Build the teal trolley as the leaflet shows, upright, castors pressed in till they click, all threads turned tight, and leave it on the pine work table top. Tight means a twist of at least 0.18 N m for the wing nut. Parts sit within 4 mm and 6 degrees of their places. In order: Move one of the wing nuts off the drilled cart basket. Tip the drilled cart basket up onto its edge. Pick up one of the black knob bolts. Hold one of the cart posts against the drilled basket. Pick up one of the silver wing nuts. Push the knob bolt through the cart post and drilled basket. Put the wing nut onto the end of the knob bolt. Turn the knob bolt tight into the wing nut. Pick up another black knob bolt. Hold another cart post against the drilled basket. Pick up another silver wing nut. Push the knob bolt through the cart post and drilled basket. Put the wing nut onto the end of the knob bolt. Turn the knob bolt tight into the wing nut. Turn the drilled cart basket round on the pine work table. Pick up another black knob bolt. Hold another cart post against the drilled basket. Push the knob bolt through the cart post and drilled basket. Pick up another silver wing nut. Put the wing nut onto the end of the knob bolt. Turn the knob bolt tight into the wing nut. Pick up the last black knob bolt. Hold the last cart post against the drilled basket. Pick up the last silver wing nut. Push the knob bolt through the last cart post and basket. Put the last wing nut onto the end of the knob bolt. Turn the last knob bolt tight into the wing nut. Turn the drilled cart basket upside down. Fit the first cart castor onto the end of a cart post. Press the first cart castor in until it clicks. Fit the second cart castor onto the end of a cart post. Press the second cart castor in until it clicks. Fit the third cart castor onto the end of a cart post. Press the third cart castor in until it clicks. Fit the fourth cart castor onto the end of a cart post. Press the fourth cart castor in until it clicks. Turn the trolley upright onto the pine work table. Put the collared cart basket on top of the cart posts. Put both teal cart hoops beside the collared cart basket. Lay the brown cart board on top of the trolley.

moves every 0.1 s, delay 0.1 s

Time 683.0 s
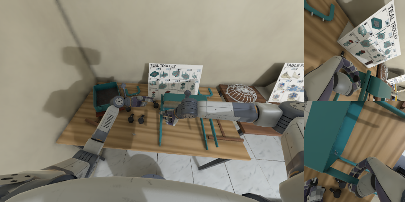C550 R516633332419547536550587500016t515529624i524560626m506561625r490543556l478542551e614570286 L499630359600503494497434425014t515469624i524440625m506439625r490457555l478458550e425630265 E505549

R502502500501499513500 L508500500
R501502500501499513500 L506500499
R501502500501498512500 L505500499
R501502500501498512500 L505500500
R501502500501499513500 L504500500
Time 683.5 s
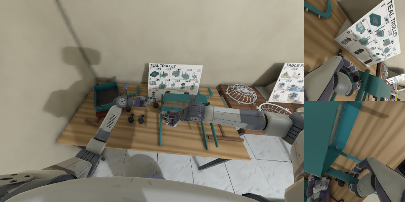C550 R516633332410526535529596503016t515529624i524560626m506561625r490543556l478542551e620574278 L503630359600503493497434425014t515469624i524440625m506439625r490457555l478458550e427630266 E505549

R501502500501499513500 L504500500
R502502500501498512500 L504500500
R501502500501498512500e503498496 L504500500
R501502500501499511500 L504500499
R501501500501500507500 L503500499
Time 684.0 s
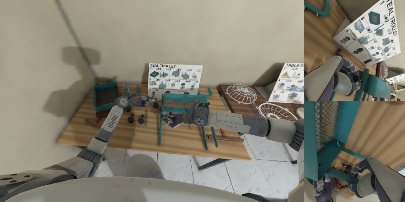C550 R516634332405502533504600505016t515529624i524560626m506561625r490543556l478542551e623576273 L505630359600503493497434425014t515469624i524440625m506439625r490457555l478458550e429630266 E505549

R501501499 L502500500
R501500500501500500500 L502500500
hold
R500500500 L500500500
hold
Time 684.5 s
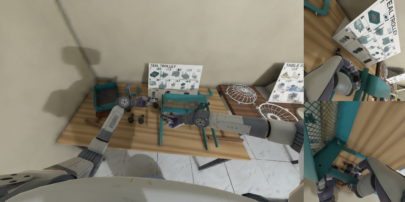C550 R516634332406499533502600507016t515529624i524560626m506561625r490543556l478542551e624576272 L506630359600503493497434425014t515469624i524440625m506439625r490457555l478458550e429630266 E505549

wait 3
L501500500500501500500
L503500500
L504500500
L505500500
L506500500500501500500e498499503
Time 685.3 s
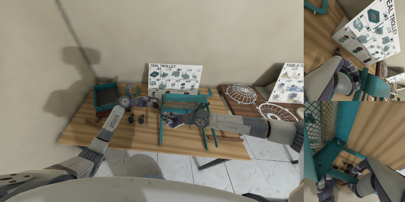C550 R516634332406499533502600507016t515529624i524560626m506561625r490543556l478542551e624576272 L507630359600503492496434425014t515469624i524440625m506439625r490457555l478458550e430630267 E505549

L506500499e495498505
L505500500e495498503
L506500499e499499502
L507500499e501500501
L507500499
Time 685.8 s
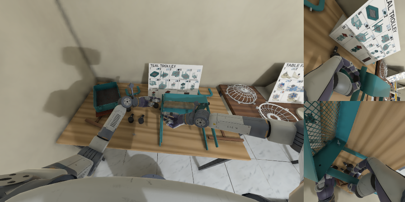C550 R516634332406499533502600507016t515529624i524560626m506561625r490543556l478542551e624576272 L511630358600503491495434425014t515469624i524440625m506439625r490457555l478458550e429629269 E505549

L506500500t502489497
L504500500
hold
hold
L502500500
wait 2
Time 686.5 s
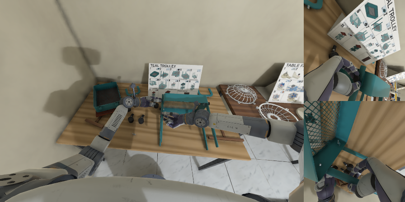C550 R517634332406499533502600507017t515529624i524560626m506562625r490543556l478542551e624576272 L513630358600503492496434425014t516469624i524440625m506439625r490457555l478458550e430629269 E505549

Rt502509498i498493498m500497499
Rt501503499i499498499m500499499
Rt500499500i500501500m500501500
Rt500497500i500503500m500503500
Rt500495500i500505500m500505500
Rt500491500i500513499m500509500r500498503l501498502
Rt500496500i500509499m500507500r500496505l501497503
Rr500499505l500498505
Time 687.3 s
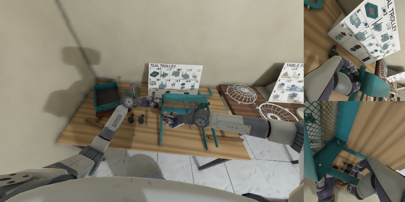C550 R516634332406499533502600507033t515522625i524569626m506569625r490542557l479540552e624576272 L513630359600503492496434425014t516469624i524440625m506439625r490457555l478458550e430629269 E505549

Rr500500503
Rr500500502l500500503
Ri500499500r500500502
R503500499r500500502l501500502
R507500498r500500502
R513500496r500500502l501500502
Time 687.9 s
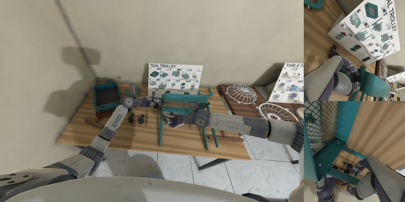C550 R517634331406499533502600507034t515522624i524571625m506571625r490541563l478539558e624576272 L513630358600503492496434425014t516469624i524440625m506439625r490457555l478458550e430629269 E505549

R517500494r500500502e509491490
R520501492l500500501
R519501493r500499501
R515501495
R510500497
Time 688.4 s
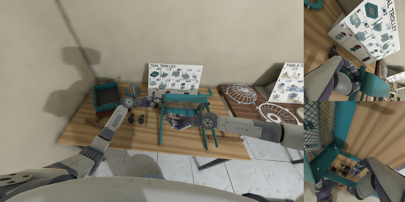C550 R526634328406499533502600507034t515522624i524571625m506571625r490540566l479539560e629573264 L513630359600503492496434425014t516469624i524440625m506439625r490457555l478458550e430629269 E505549

hold
R501500499
hold
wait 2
Rt500497501i500505502m500496498 Lt500489497
Rt499486502i497517503m499483487
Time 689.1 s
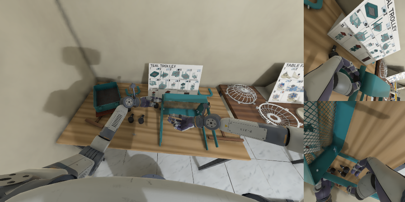C550 R528634327406499533502600507034t515522624i524571625m506571625r490540566l479539560e630573263 L513630359600503492496434425014t516469624i524440625m506439625r490457555l478458550e430629269 E505549

Rt500475500i496523501m499474469
Rt500471498i495527497m500478460
Rt501479497i494518496m501490469
Rm501498481
Ri497503499
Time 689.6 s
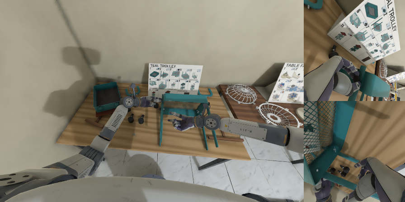C550 R528634327406499533502600507069t515490624i517604624m506543581r490540566l479539560e630573263 L513630359600503492496434425014t515469624i524440625m506439625r490457555l478458550e430629269 E505549

Rm500500495
R500499500500500501500t500505501i500495501
R500498500499501502500t500511501i500488501
R499496499497503503500t500515501i500488501
R498492497495505506500t500512500i500491499
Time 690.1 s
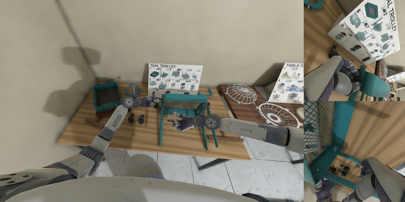C550 R528633327406498534500600505058t516496624i515595626m506543574r490540566l479539560e630573263 L513630359600503492496434425014t515469624i524440625m506439625r490457555l478458550e430629269 E505549

R497488496493507509500t500511500i500491499
R496487496491509510500t500513500i500489500
R494486495490510511500t500513500i500487500
R494486495490509511500t500511500i500488500
R494487495490509512500t500509500i500488500
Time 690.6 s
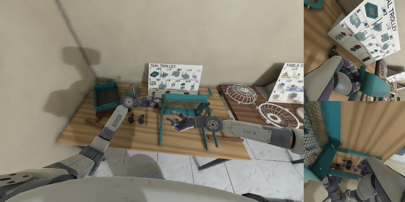C550 R526627326412490547484599493032t516514625i515580625m506543574r490540566l479539560e631572261 L513630359600503492496434425014t515469624i524440625m506439625r490457555l478458550e430629269 E505549

R494488495489509512500t500508500i500488500
R494489495489509512500t500509500i500493500
R493489496489509512500t500508500i500494500
R493491496489509512500t500504500
R493492496490509512500t500501499
